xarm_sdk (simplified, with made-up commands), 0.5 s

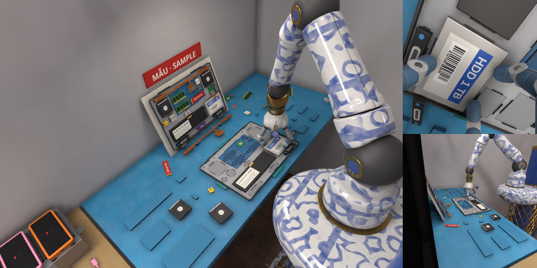R 398 -218 26, 0 0 -100, 100 0 0, 63, tips 0 -48 146, 28 22 145, -28 22 145. Base. Camera 40 474 775, 56 -49 -67, -73 -67 -12
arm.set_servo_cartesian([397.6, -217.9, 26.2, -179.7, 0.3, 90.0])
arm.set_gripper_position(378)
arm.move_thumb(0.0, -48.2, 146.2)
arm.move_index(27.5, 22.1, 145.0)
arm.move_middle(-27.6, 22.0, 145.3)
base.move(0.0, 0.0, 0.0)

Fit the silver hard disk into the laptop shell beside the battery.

arm.set_servo_cartesian([397.7, -218.0, 15.7, -180.1, 0.2, 90.0])
arm.set_gripper_position(289)
arm.move_thumb(0.0, -34.5, 144.6)
arm.move_index(23.7, 13.7, 143.5)
arm.move_middle(-23.7, 13.5, 143.8)
base.move(-0.1, 0.2, 0.0)
